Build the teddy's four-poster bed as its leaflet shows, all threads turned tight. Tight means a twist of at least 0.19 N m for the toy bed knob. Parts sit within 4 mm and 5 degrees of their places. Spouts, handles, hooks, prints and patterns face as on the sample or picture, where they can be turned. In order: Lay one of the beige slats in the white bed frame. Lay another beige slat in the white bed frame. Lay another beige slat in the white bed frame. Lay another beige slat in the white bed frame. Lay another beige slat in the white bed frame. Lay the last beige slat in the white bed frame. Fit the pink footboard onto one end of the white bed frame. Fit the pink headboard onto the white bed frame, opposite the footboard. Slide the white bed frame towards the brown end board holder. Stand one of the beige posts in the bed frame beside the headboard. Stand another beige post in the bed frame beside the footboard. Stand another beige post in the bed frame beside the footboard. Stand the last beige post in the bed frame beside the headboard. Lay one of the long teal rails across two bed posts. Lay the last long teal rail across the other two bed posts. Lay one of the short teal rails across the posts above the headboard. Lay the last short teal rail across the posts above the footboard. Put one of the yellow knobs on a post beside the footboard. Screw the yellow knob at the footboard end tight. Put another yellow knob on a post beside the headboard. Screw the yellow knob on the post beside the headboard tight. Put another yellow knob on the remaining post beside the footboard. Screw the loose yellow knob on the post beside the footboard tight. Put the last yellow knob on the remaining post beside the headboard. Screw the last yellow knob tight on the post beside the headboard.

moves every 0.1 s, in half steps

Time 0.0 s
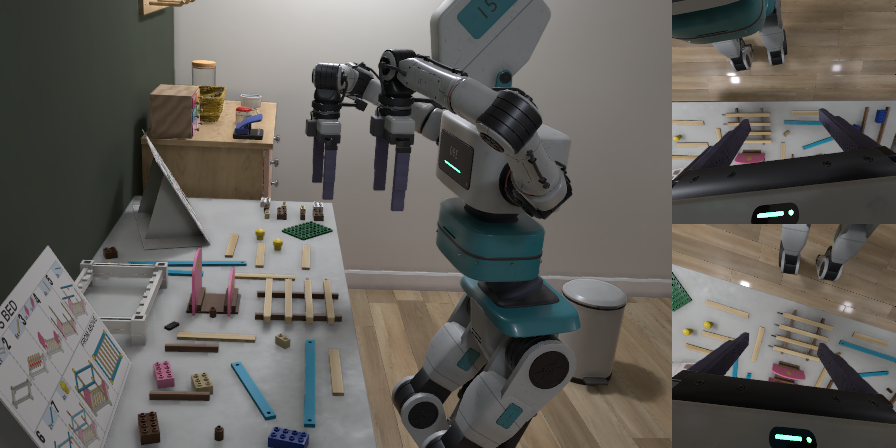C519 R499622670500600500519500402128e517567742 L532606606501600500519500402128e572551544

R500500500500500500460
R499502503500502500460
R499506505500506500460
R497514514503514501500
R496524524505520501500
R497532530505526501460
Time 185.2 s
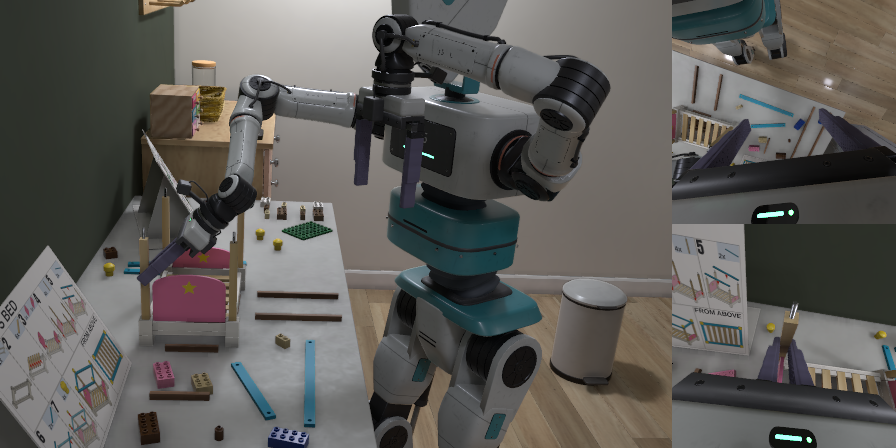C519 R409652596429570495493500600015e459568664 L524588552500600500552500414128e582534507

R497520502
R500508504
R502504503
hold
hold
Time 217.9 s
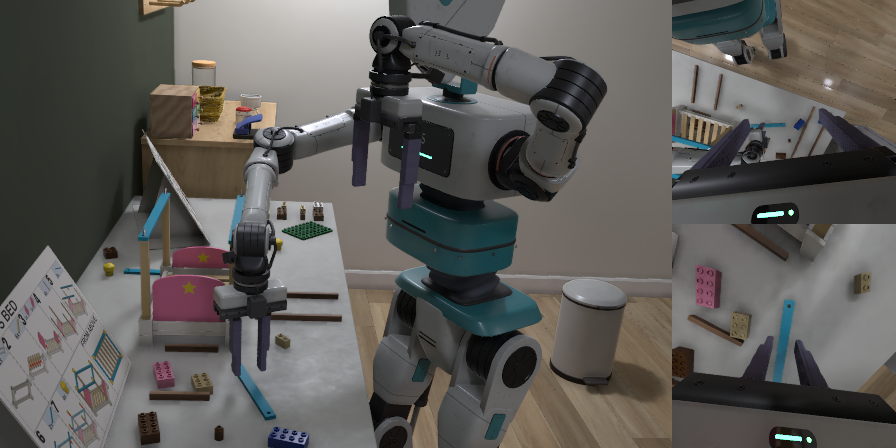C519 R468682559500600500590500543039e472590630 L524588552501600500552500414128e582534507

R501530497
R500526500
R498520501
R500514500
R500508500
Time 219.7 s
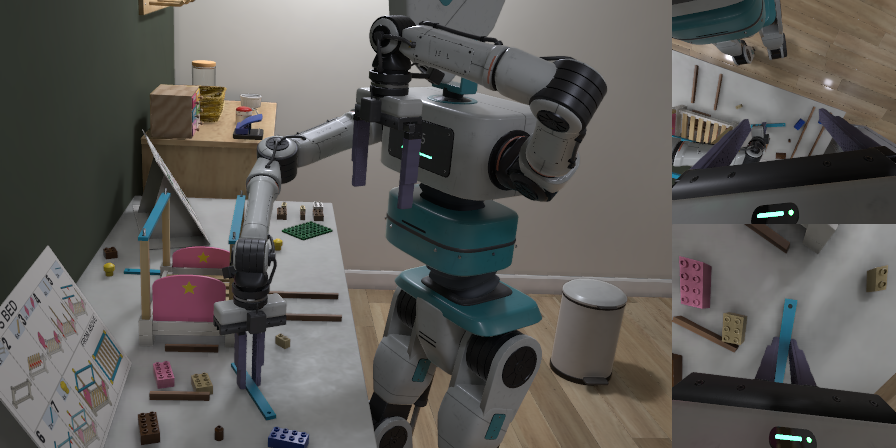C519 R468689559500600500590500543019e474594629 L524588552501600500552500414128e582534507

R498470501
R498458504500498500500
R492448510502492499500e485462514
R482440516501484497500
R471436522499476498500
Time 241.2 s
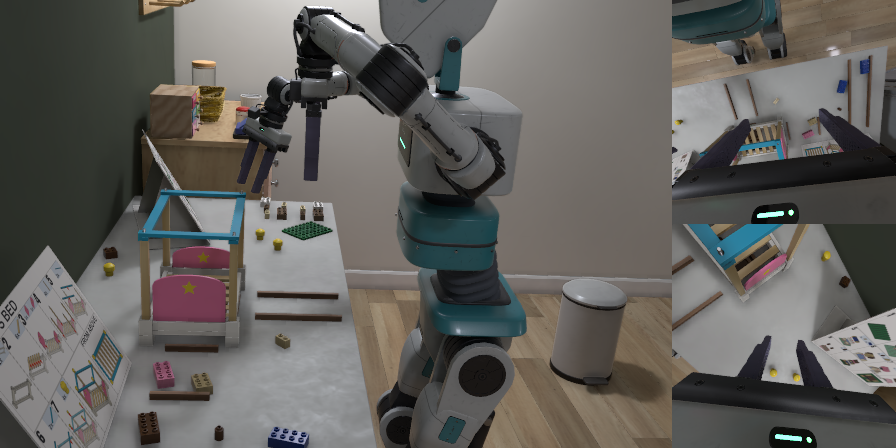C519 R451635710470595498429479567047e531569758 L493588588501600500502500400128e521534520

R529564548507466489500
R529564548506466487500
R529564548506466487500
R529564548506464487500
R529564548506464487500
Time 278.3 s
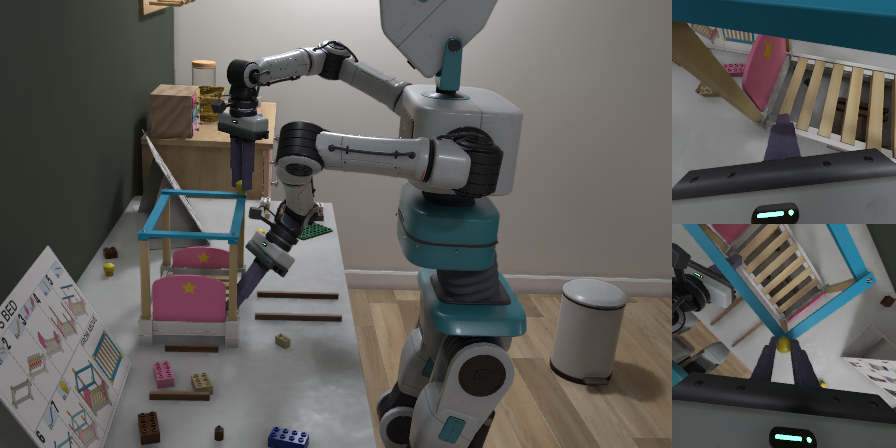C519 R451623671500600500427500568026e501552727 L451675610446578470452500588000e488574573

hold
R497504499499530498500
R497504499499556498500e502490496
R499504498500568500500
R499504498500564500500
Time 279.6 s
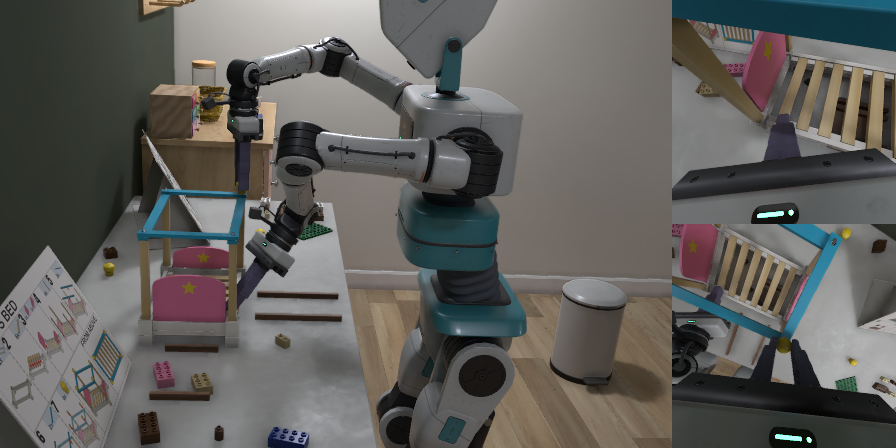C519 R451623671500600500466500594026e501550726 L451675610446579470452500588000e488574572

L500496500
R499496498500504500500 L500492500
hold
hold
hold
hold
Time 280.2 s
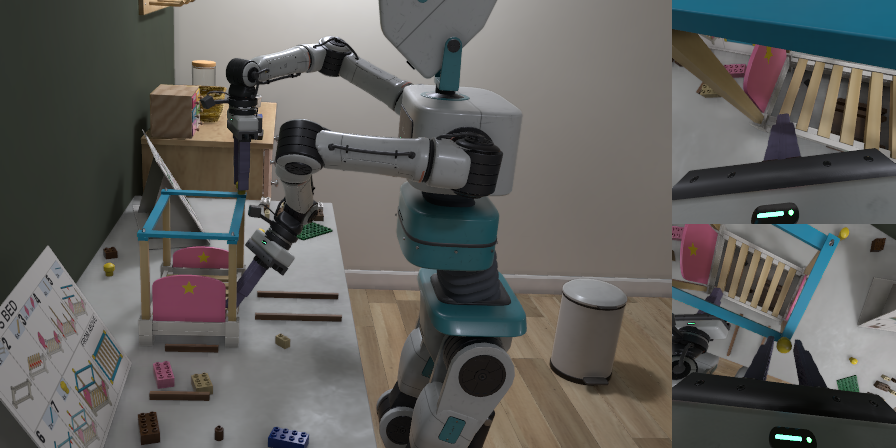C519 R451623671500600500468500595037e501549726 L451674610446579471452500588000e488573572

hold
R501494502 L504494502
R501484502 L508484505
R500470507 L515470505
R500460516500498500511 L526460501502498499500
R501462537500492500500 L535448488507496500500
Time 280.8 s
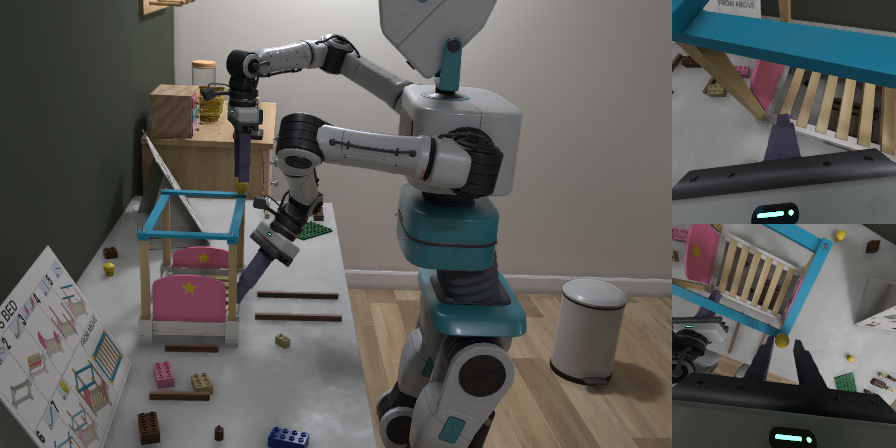C519 R451618672500600500468500595037e503548727 L454670611446579471452500588000e488569571

R504470561500488500500 L543442471513492499500
R505484586500484500500 L553442452517490497500
R506496602500480500500e541510557 L557444440520488495500
R506506606500480500500e543514556 L555442432523486495500
R505512605500480500500e540522551 L549442426523486495500
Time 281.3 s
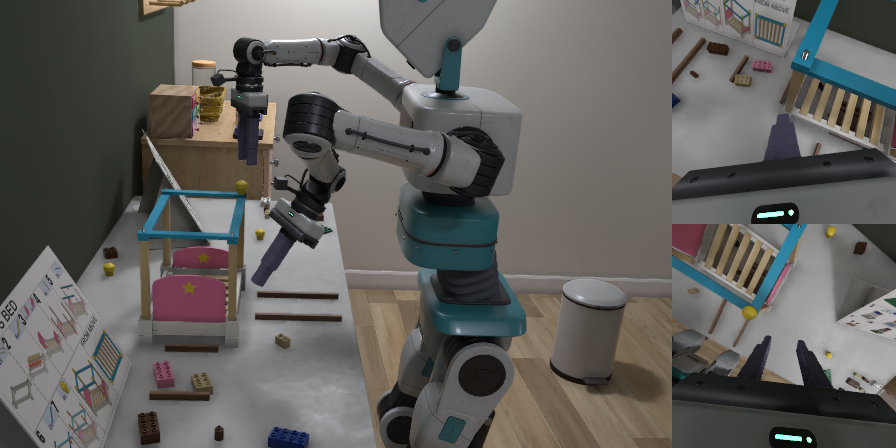C519 R452613695500600499453500588048e513550740 L468652598450584480444486581000e493556547

R505530597502478499500e536528544 L537440422523484495500
R505550588502478499500 L524436420522484494500
R504568580502480499500 L513434417521484492500
R503580575500480500500 L505434415521484492500
R502584573501478502500 L499434417522484494500
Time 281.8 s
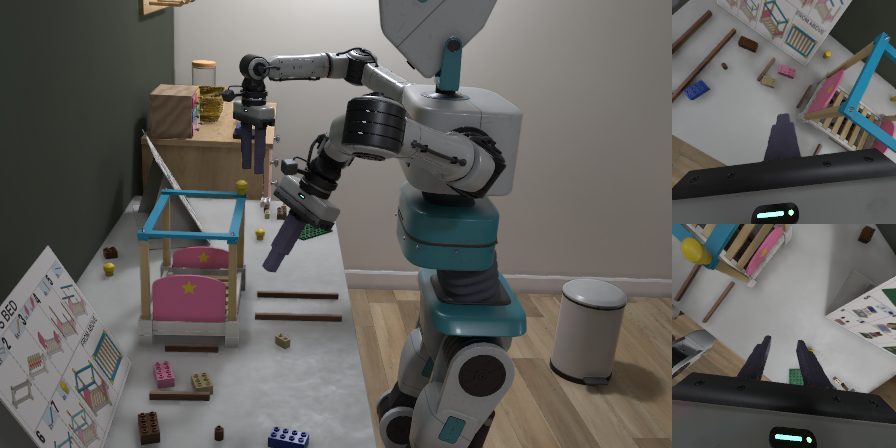C519 R453628719501600499437501577048e521559751 L474635576457590493432473568000e519551511

R502584573501478502500 L493434420522484494500
R504584572500480500500 L481436423519484493500e597528441
R504584572500480500500 L468438424518484491500e572522464
R502584573501480502500 L457440425519484489500
R501584572501478502500 L449442428519484489500
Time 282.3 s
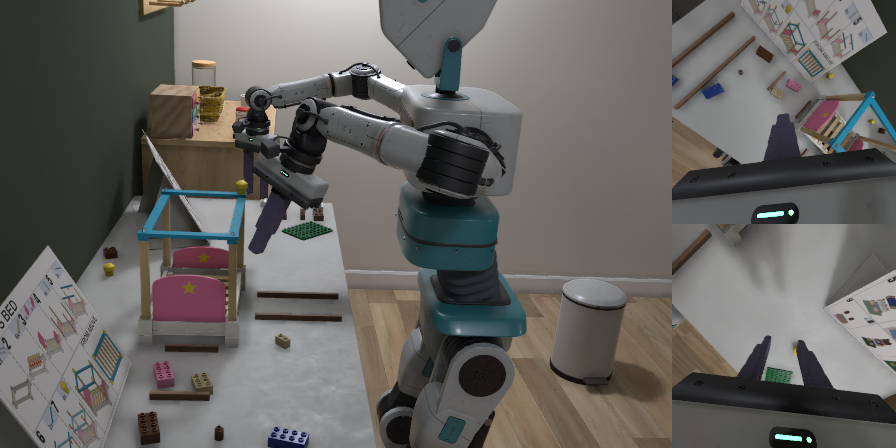C519 R454651739500600499423501563048e526569756 L468617555464593506421466551000e543558496

R503584571501478502500 L449448435516486492500
R503582571501480502500e497520499 L455456445513488494500
R504574565500482500500e491522496 L470468462509490495500
R501562556500484500500e490524495 L482480478505494497500
R501546539501488502500 L491492489
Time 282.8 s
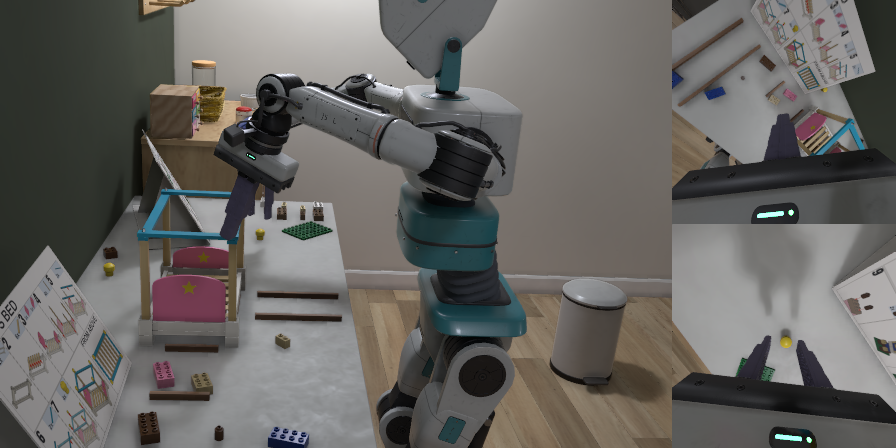C519 R455672757501600499412501548048e524576755 L459607543469594514414466539000e543558496

R500526523501492502500
R502512511
hold
L500500500
hold
hold
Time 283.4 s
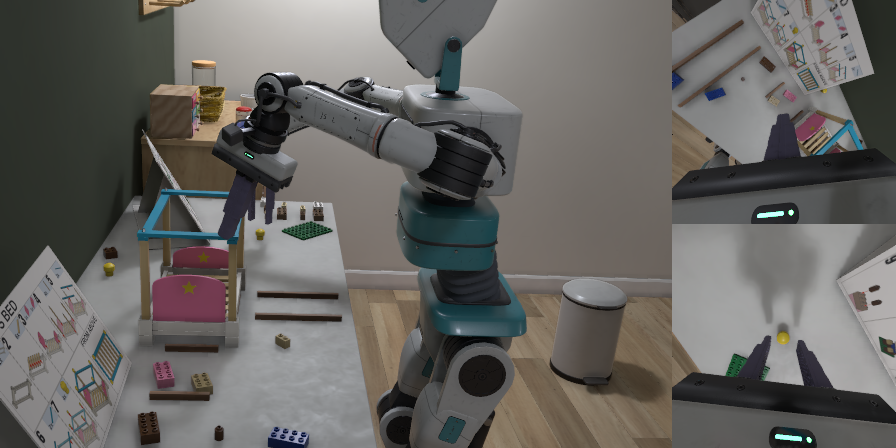C519 R455675760500600500411500545048e524578755 L458606542469594514414466539000e543558496

R499504498
R499512498
R500522500
R502528499
R501530497
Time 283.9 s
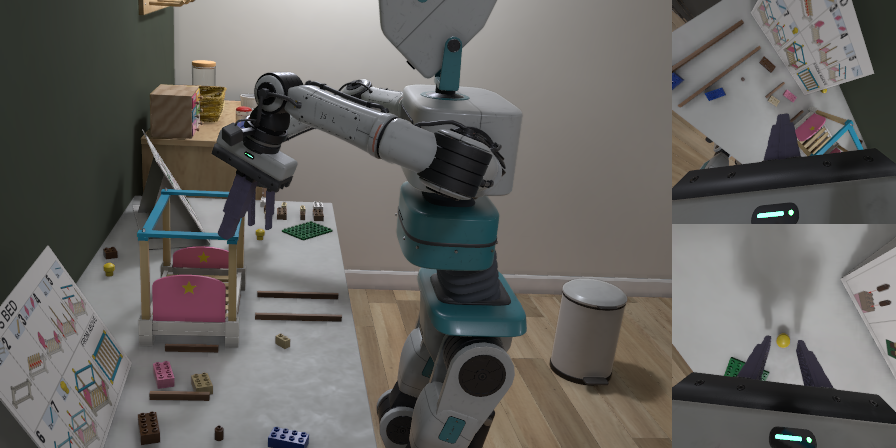C519 R455681760500600500411500545048e523580754 L458606542469594514414466539000e543558496

R501530497
R500526500
R501520502
R500514500
R500510500
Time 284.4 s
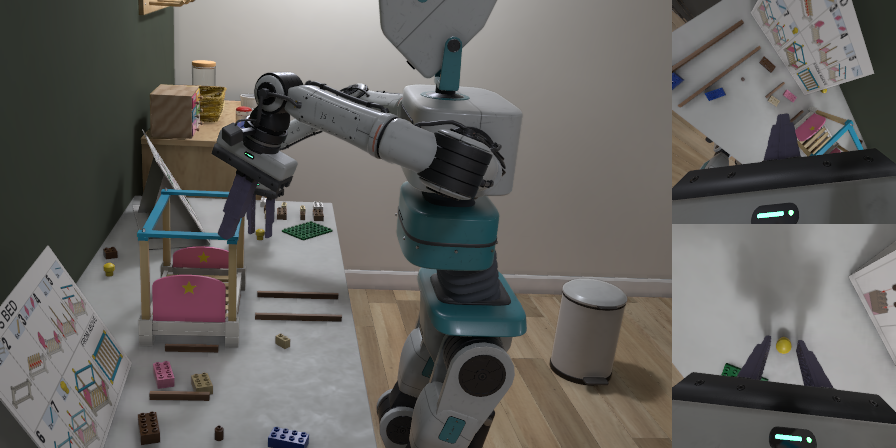C519 R455686760500600500411500545048e521582753 L458606542469594514414466539000e543558496

hold
hold
R500500500500500500460
R500500500500500500460
R500500500500500500460
R500500500500500500465
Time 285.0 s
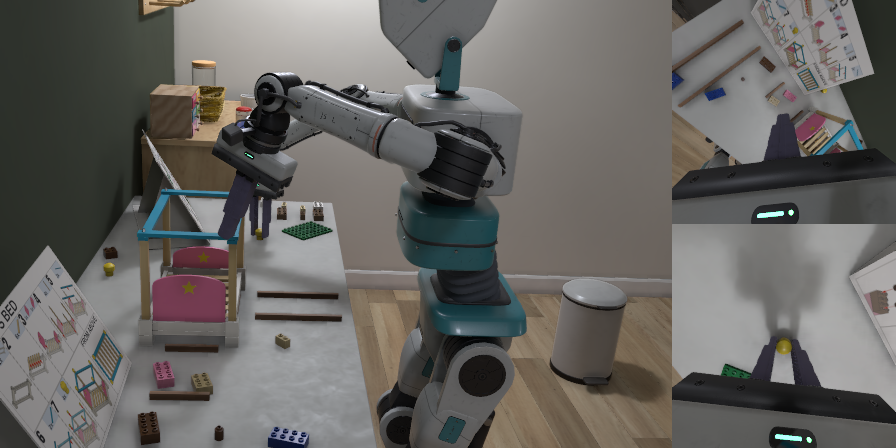C519 R455687760500600500411500545026e521583753 L458606542469594514414466539000e543558496

hold
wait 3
R500494500
R500486500
R499472498
R497458495
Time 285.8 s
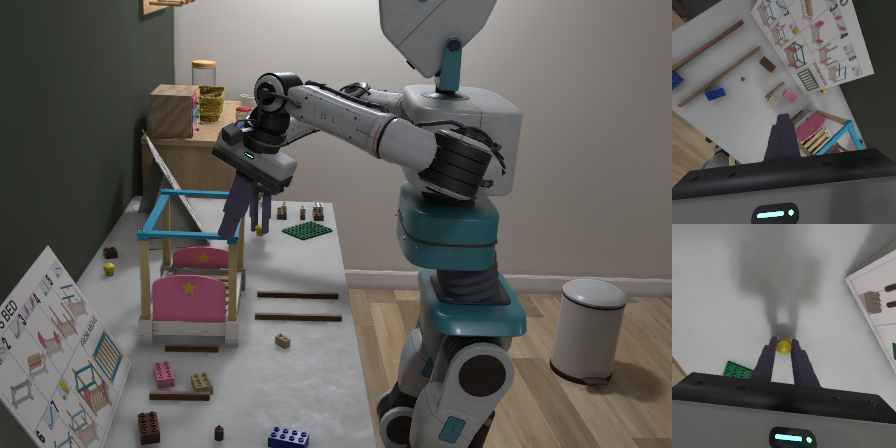C519 R455682759500600500411500545026e522581753 L458606542469594514414466539000e543558496

R492448484500496500500
R486442469500490500500
R475438452500484500500
R467436438499480498500
R463436431499478498500e468468478
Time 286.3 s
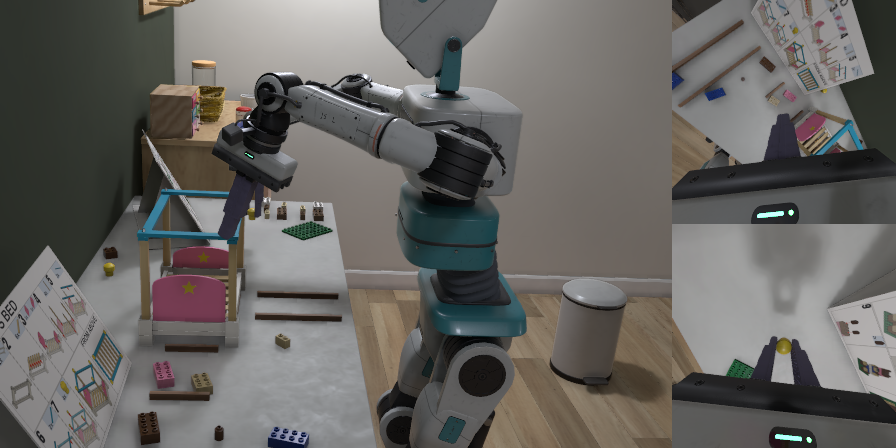C519 R449666748500600499406500533026e521575753 L458606542469594514414466539000e543558496

R462436430500478500500e467468476
R462436430500478500500
R464436428500478500500
R461436428500478500500
R461436428499478498500
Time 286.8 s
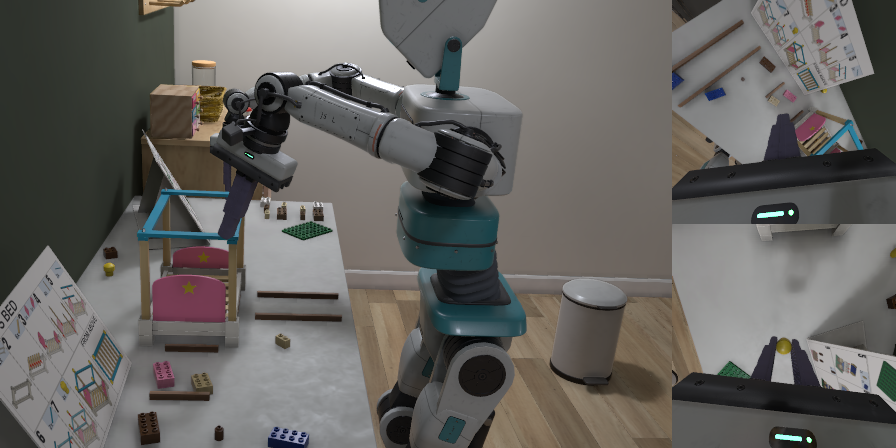C519 R439648728500600500401500513026e512568746 L458606542469594514414466539000e543558496

R461436428500478500500
R462436430500478500500
R462436430500478500500
R462436430500478500500
R462436430500478500500
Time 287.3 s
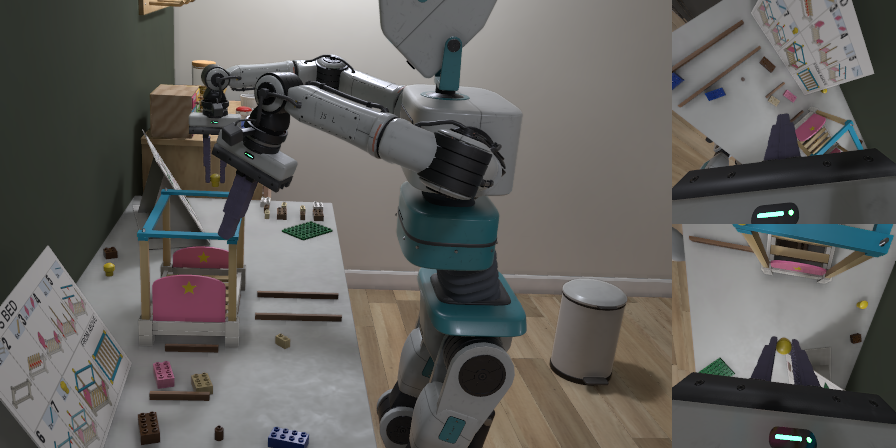C519 R428631709501600500400501492026e501562732 L458606542469594514414466539000e543558496

R461436428498478501500
R461436428498478501500
R464438428500478500500
R466444436501480502500
R470452446501482502500
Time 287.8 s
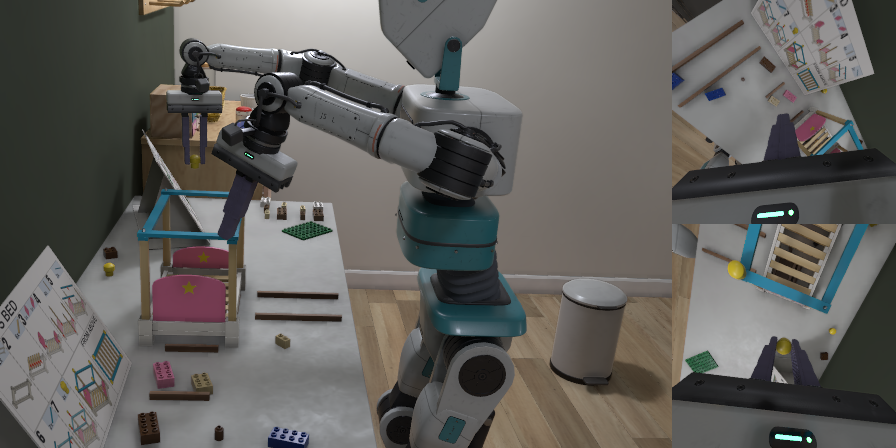C519 R419614690500600499404500472026e492557710 L458606542469594514414466539000e543558496

R478466464500488500500
R488480477500494500500
R495492491
R497496499501498502500
hold
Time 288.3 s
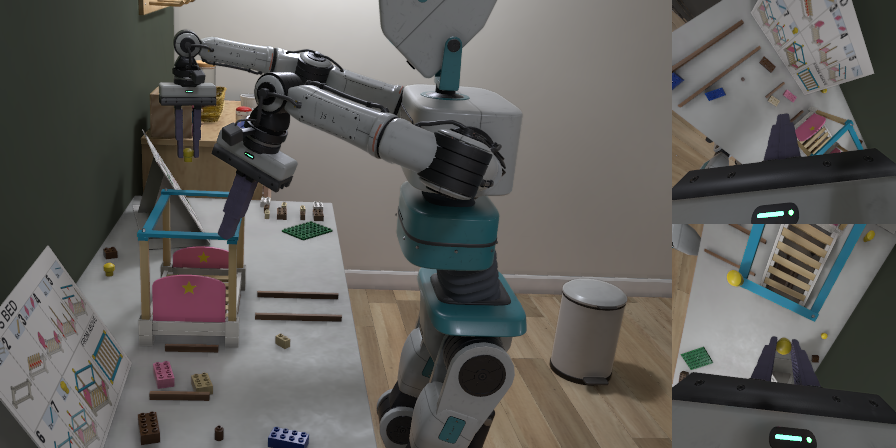C519 R416610686500600499406500467026e489556698 L458606542469594514414466539000e543558496

R500500500500500500500
B500500501
B500500508
B500500521
R499500498 L501500497 B500500535
R500500496 B500500548
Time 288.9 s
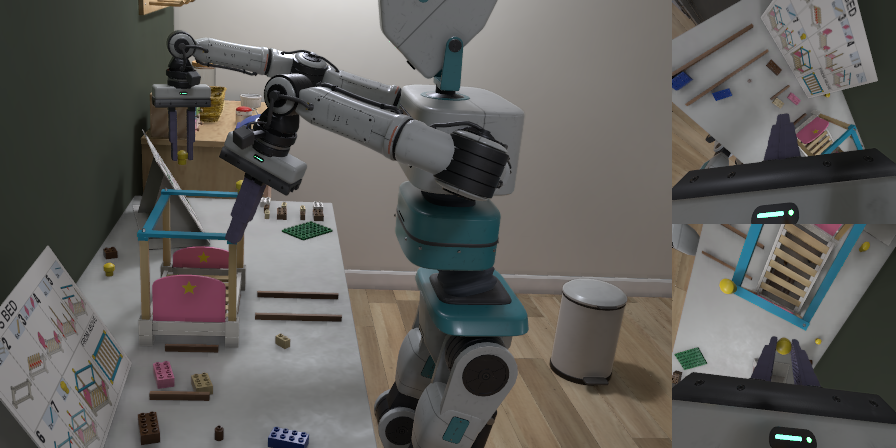C519 R413610677500600499408500462026e485557693 L463606536468594512412466534000e551558494

L501500497503498501500 B500500559
R499500498 L502500499 B500500567
L502500499500500500500 B500500572
L502500499 B500500573
B500500570
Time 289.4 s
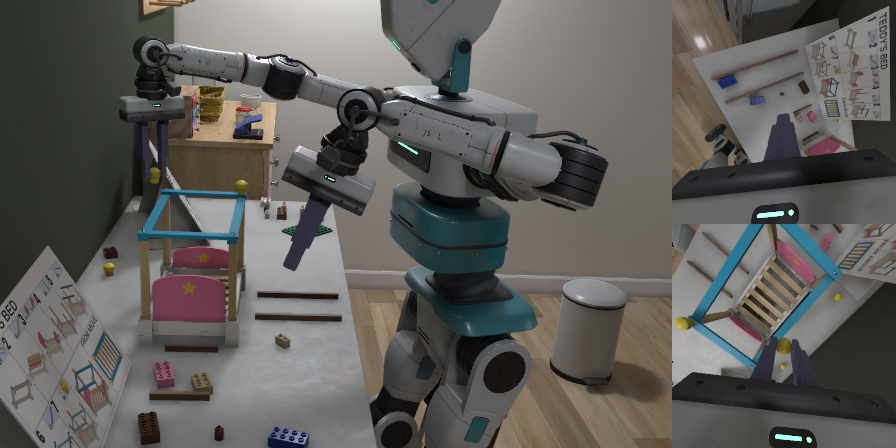C519 R406610634501600500420500440026e472557667 L490606510466594504407465510000e586558491

B500500564
B500500556
B500500545
L498500501 B500500531
R499500503 B500500516
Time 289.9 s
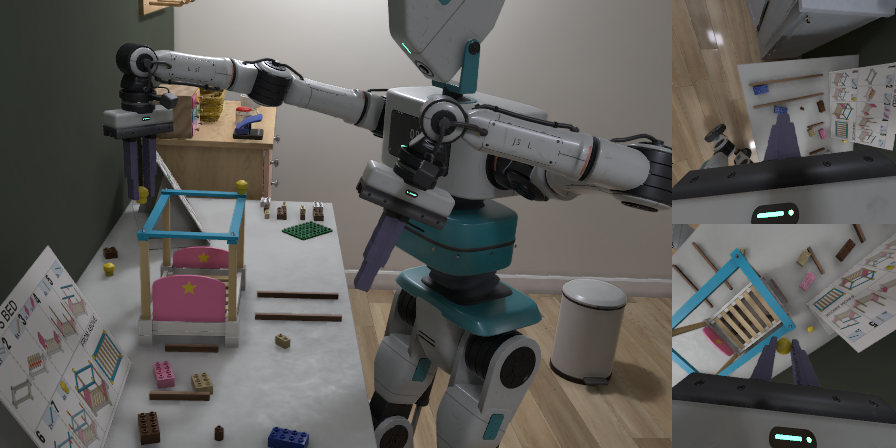C519 R408610600500600500433500426026e467557646 L515606495465594497407465492000e612558496

R499500505 L495500503
hold
hold
L502500499
hold
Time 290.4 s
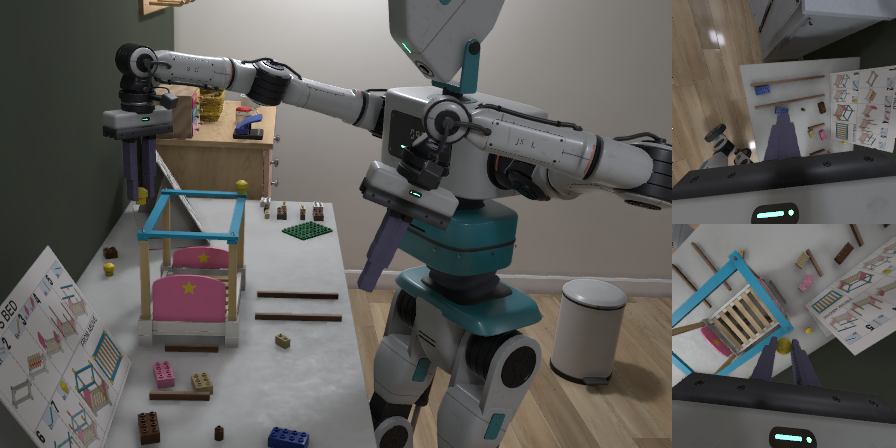C519 R408610600500600499434500425026e466556646 L515606495466594497407465491000e612558496

hold
hold
R499508498
R499518494
R498528492500498500500
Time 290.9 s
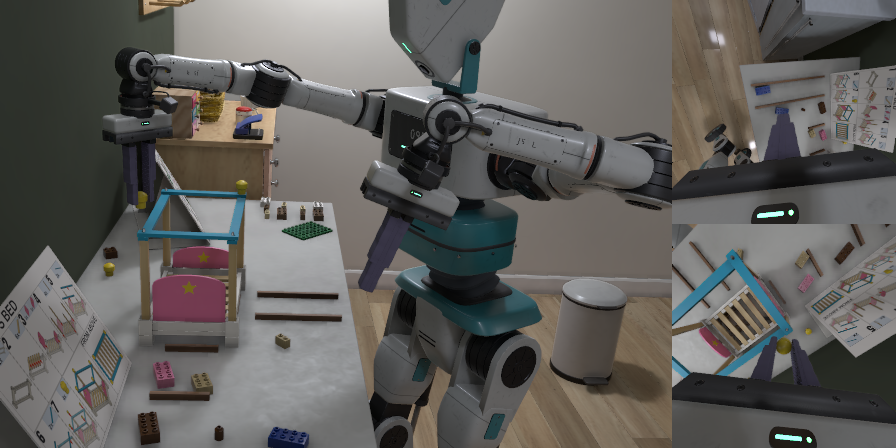C519 R408613599500600500434500425026e466557646 L515606495466594497407465491000e612558496

R498532492
R499526494
R500518496
R499510498
hold
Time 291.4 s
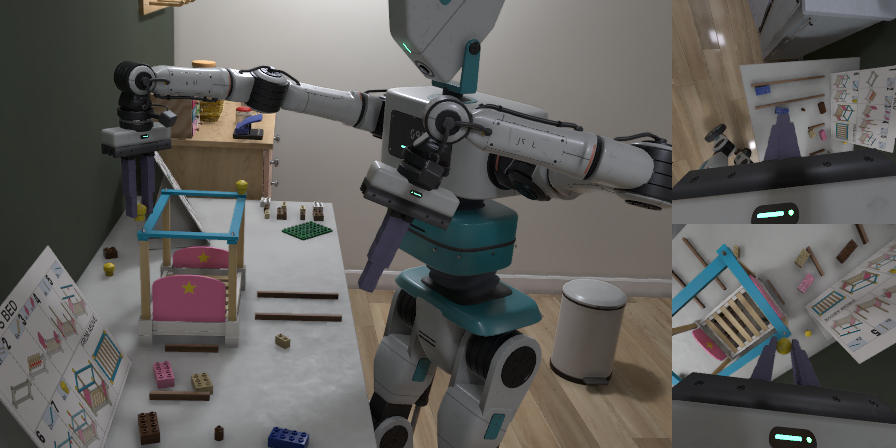C519 R408618598500600500434500425026e465560646 L515606495466594497407465491000e612558496

R500500500
hold
hold
R504502495
R509508492
R513512490
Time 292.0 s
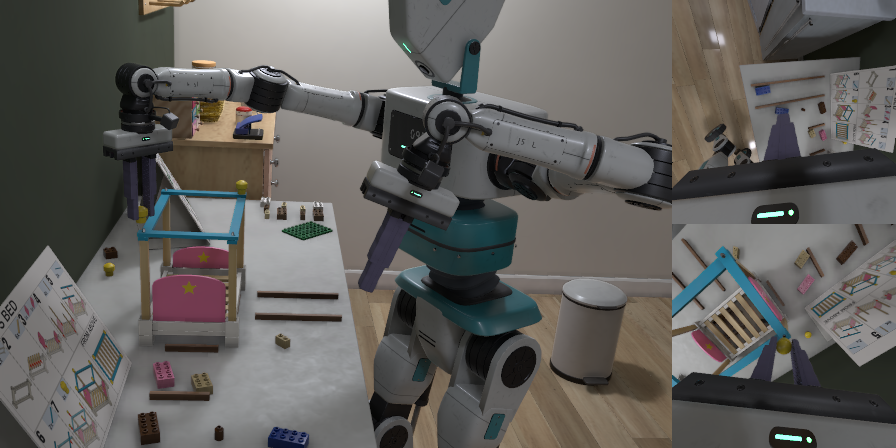C519 R409619597500600500434500425026e465560647 L515606495466594497407465491000e612558496

R512512493
R507512496
R502512499500500500500
R500514500
R500512500
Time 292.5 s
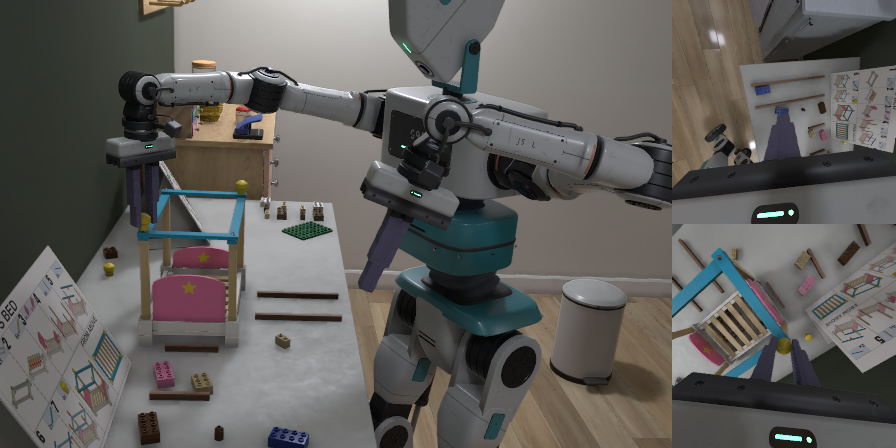C519 R411623596500600500434500425026e464561649 L515606495466594497407465491000e612558496

R500510500
R502508499
hold
R499508498
hold
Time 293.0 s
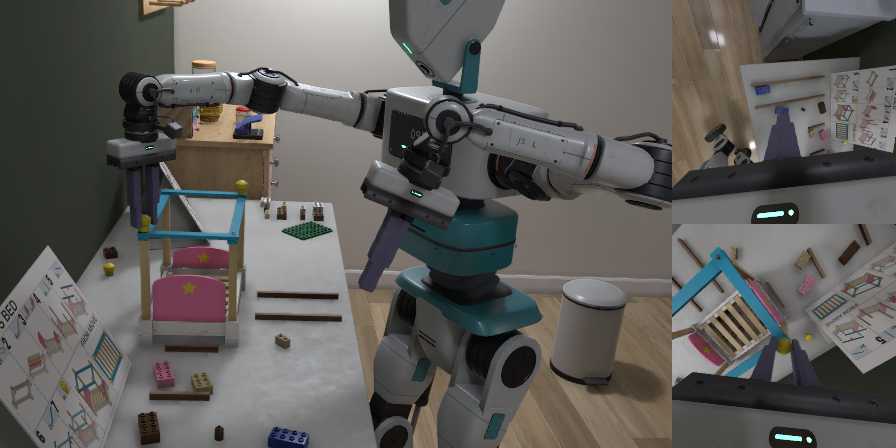C519 R411623596500600500434500425026e464561649 L516606495466594497407465491000e612558496

hold
R499508498500546500500
R499508498500592500500
R499508498500608500500
R499508498500610500500
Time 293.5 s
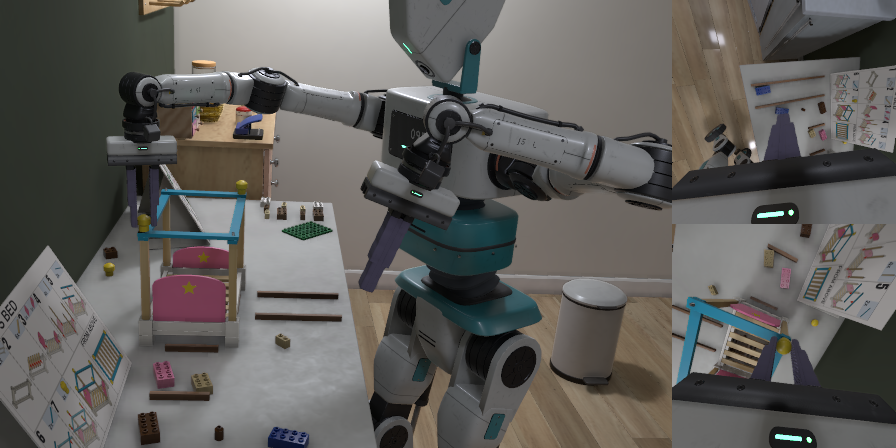C519 R410623596500600500402500478026e464561648 L516606495466594497407465491000e612558496

R497508499500612500500
R497508499500612500500
R497508499500610500500
R498508501500610500500
R498508501500612500500
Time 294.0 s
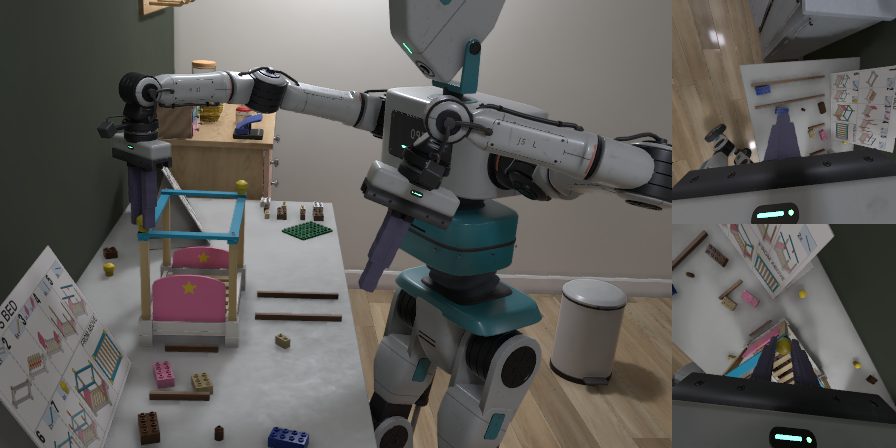C519 R410623596499600500431500572026e464561648 L516606495466594497407465491000e612558496

R498508501499612498500
R498508501501612497500
R498506501502612499500
R501504502500610500500e500490500
R501504502500610500500
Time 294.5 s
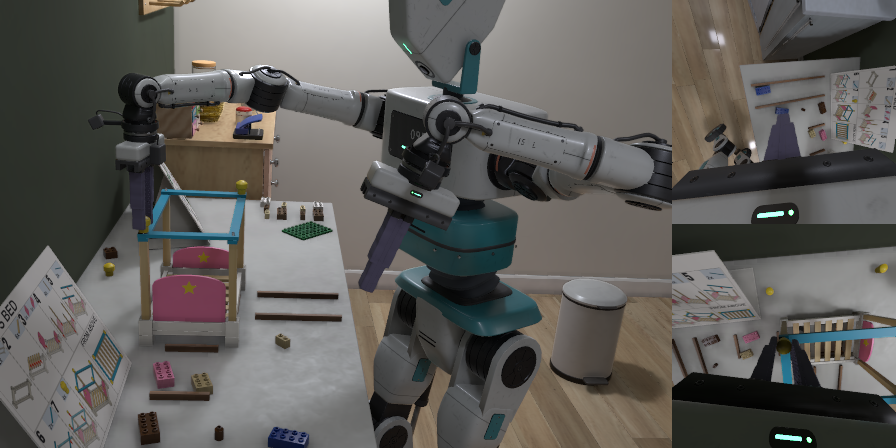C519 R410623596500600500527500596026e465560648 L516606495466594497407465491000e612558496

R501504502499610498500
R501504502500610500500
R501504502500610500500
R501504502499612498500
R500504500499612498500
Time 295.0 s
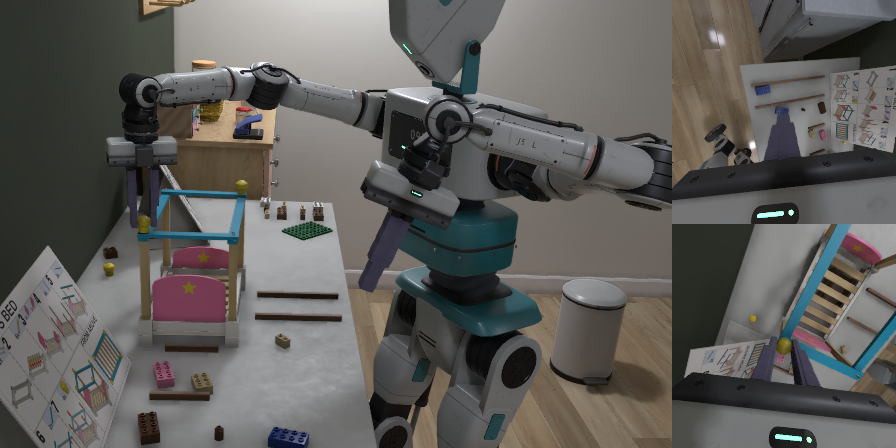C519 R410624597500600500597501526026e465559649 L516606495466594497407465491000e612558496

R500504500499610498500
R502504499499610498500
R502504499500604500500
R502504499500564500500
R500504500499524498500
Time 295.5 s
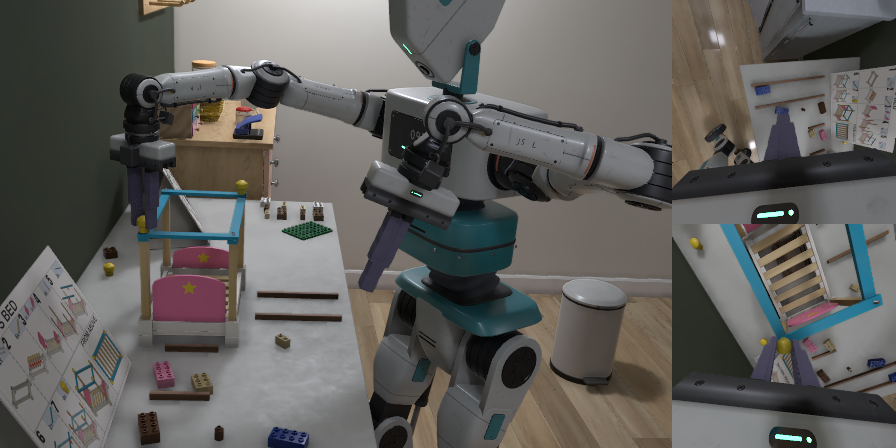C519 R411624596499600500586501449026e465558648 L516606495466594497407465491000e612558496

hold
hold
R502504499500498500510
R502504499500498500509
R500504500
